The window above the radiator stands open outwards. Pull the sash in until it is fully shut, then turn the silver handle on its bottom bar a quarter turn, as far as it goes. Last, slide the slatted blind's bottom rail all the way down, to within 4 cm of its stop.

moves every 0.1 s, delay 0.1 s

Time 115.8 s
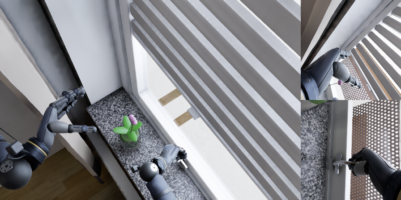C565 R527822331562578492515499599000t515551620i522557626m504550623r488550622l472552610e533782241 L457680328593516535535500406096t515512623i521394624m504394625r487393622l472396602e361704329

R480500494498498502500
R482500496
R482500496i497478491m501496498r500499500l500499500
R482500497
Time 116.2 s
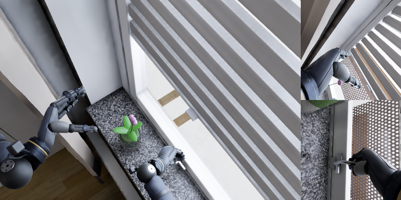C565 R525822330561578491516499599000t515552620i522559626m503551623r488550622l472552610e533782241 L457680328593516535535500406096t515512623i521394624m504394625r487393622l472396602e361704329

hold
hold
R486500493500497504500
R492500490502496505500
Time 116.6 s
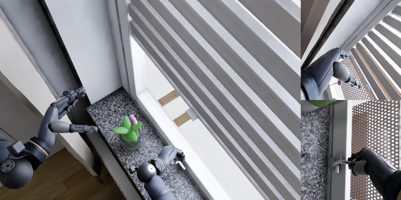C565 R526821330562578491516499599000t516552620i527559627m504550623r488549622l472551610e533782241 L457680328593516535535500406096t515512623i521394624m504394625r487393622l472396602e361704329

R494500487506497507500
R496501484509498508500
R498502482510497509500t502512493
R499503480511497510500
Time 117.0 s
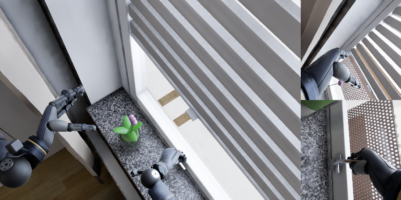C565 R527822328555583500516490598000t517559617i529562627m504549622r488549622l472551610e537778234 L456680329592516535535500406096t515512623i521394624m504394625r487393622l472396602e361704329

R499504480512498510500
R499506481512498510500
R498507482512497510500
R498508482511497510500e498487471
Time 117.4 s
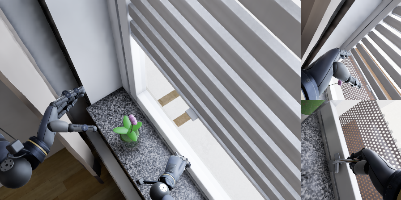C565 R529822324546588515518475595000t517559617i530563627m504549622r488549622l472551610e540769221 L457680329593516534535500406096t515512623i521394624m504394625r487393622l472396602e361704329

R498509483511497510500e492495470
R497511483512497510500e484505467
R497512483512498509500e477512465
R497513483512498509500
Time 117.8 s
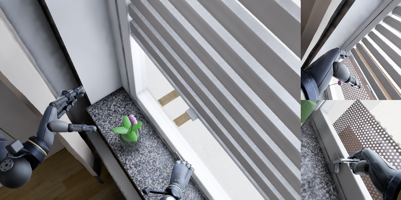C565 R532825321532588535522457588000t517559617i530563627m504549622r488549622l472551610e536768209 L457680329593516534535500406096t515512623i521394624m504394625r487393622l472396602e361704329

R497514484512497509500
R497515484512497509500
R497516486512498509500
R497516487512498509500
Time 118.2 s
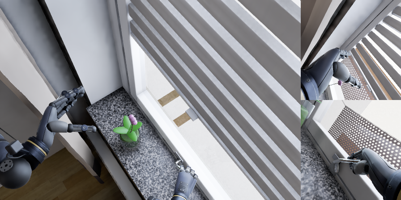C565 R534829317520583552529444578000t517559617i530563627m504549622r488549622l472551610e521778196 L456680329593516534535500406096t515512623i521394624m504394625r487393622l472396602e361704329

R498517488512497508500
R498519490512498508500
R498519491512498508500
R497519493512498508500
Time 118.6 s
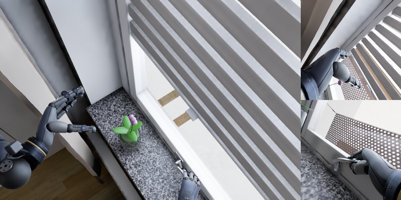C565 R536833315509573568537434566000t517559617i530563627m504548622r488549622l472551610e495796195 L456680328593515535535500406096t515512623i521394624m504394625r487393622l472396602e361704329

R497519495512498508500
R497519496512499508500i490474490
R496517497511499507500
R495516498510499506500e484511522
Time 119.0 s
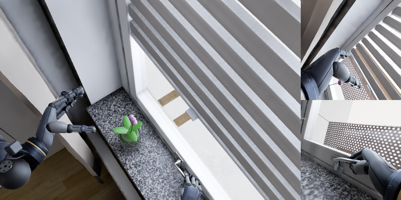C565 R537839315500559581546428552000t517559616i529562627m504548622r488549622l472551610e479805206 L456680328593515535535500406096t515512623i521394624m504394625r487393622l472396602e361704329

R494515498508499505500
R494513498507499504500
R494511499505499502500
R493510498503499501500t501508495
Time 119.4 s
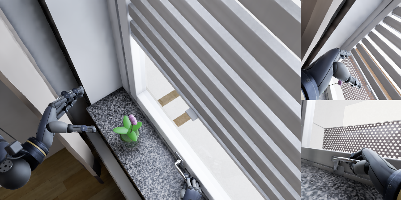C565 R537842315495546589553426542000t517560616i529561627m504548622r488549622l472551610e475809214 L456680328593515535535500406096t515512623i521394624m504394625r487393622l472396602e361704329

hold
R493508497
hold
hold
R495506498500500500500t501503498i494487496m500499500
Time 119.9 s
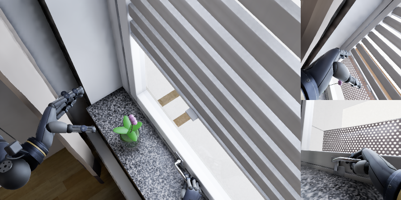C565 R537843316493543590554426539000t517563614i529561627m504548622r488549622l472551610e475809216 L456680328593515535535500406096t515512623i521394624m504394625r487393622l472396602e361704329

R496504499t500499500i500499500m500500501
R497502499t500498500i501502500m500502500r500502500l500502500
R499501499t500497501i502502500m500503500r500503500l500503500
R499499500t500496501i501502499m500504500r500505500l500505500
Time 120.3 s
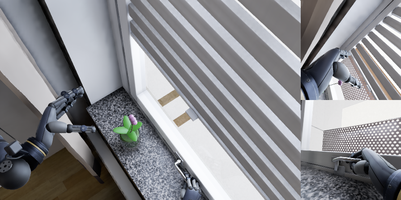C565 R537843316493543590555427540000t518561615i529564627m504548622r488550622l472552609e475809216 L456680328593515535535500406096t515512623i521394624m504394625r487393622l472396602e361704329

R500498500t499486505i499504499m500508501r501507500l500512500
R500497499t498475507i496512498m500519502r500517500l500521500
R500496498t498470508i492514498m500516502r499525501l500522500
R501494497t498473505i495507499m500515502r500522500l499519499 L500500500
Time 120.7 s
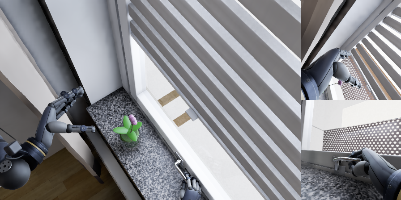C565 R536843315493543590555426540000t517549619i529569626m504558623r488558621l474560609e475809215 L456680328593515535535500406096t515512623i521394624m504394625r487393622l472396602e361704329

R501492496t499482502i496500500m500508501r500517499l500515499
R500489493t499490501i498497501m500505501r499515499l498516498
R497488489r498512500l498513498
R491487485i499499500l498509498
